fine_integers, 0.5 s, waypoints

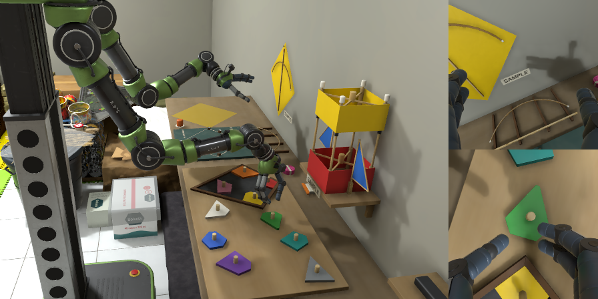R 664 -218 85, 6 -36 -93, -91 -40 10, 34, tips 0 -26 146, 12 25 146, -12 25 147. L 708 376 283, 92 -17 -35, -30 -88 -36, 126, tips 0 75 145, 12 -74 147, -12 -74 147. Base. Camera 264 -1363 866, 17 88 -45, 98 -18 3
66447,-21796,8457,23922,-15341,3555,3421,0,-2615,14560,1152,2535,14613,-1151,2497,14666,70795,37590,28321,-23797,7035,-17219,12610,0,7518,14543,1151,-7408,14653,-1151,-7408,14653,0,0,0

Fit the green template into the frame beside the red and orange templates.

66329,-25107,7163,23085,-16053,3698,3435,0,-2568,14589,1152,2480,14608,-1152,2550,14657,70807,37570,28317,-23794,7035,-17209,12610,0,7520,14542,1151,-7410,14652,-1151,-7410,14652,-22,-11,-1
